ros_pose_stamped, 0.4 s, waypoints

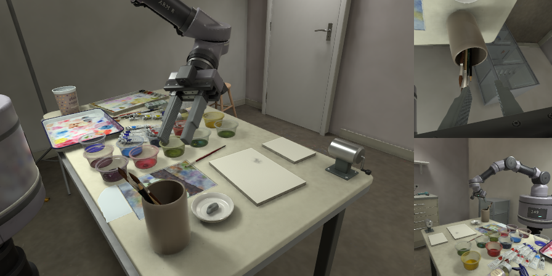R 217 -479 226, -79 -7 -60, 0 -99 11, 42. Camera -146 -744 430, 79 43 -43, 46 -89 -4
pose: {position: {x: 0.2166, y: -0.4791, z: 0.2258}, orientation: {x: 0.895, y: -0.023, z: -0.443, w: 0.049}}
gripper: {position: 0.0420}

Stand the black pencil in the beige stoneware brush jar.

pose: {position: {x: 0.2312, y: -0.4778, z: 0.2433}, orientation: {x: 0.895, y: -0.024, z: -0.443, w: 0.048}}
gripper: {position: 0.0703}
